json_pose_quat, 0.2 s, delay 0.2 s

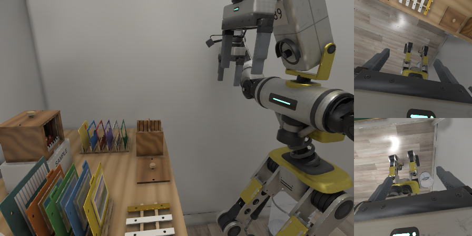R 228 -163 335, 0 0 -100, 0 -100 0, 110. L 382 129 416, 0 0 -100, 0 -100 0, 110. Base. Camera 644 520 448, -28 -90 -33, -96 29 4
{"right": {"position": [0.228, -0.163, 0.335], "rotation": [0.001, -1.000, 0.000, 0.000], "gripper": 0.110}, "left": {"position": [0.382, 0.129, 0.416], "rotation": [0.000, 1.000, 0.000, 0.001], "gripper": 0.110}, "base": [0.000, 0.000, 0.000]}

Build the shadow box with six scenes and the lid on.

{"right": {"position": [0.227, -0.162, 0.335], "rotation": [0.000, -1.000, 0.000, 0.000]}, "left": {"position": [0.382, 0.131, 0.416]}, "base": [0.080, 0.010, 0.233]}
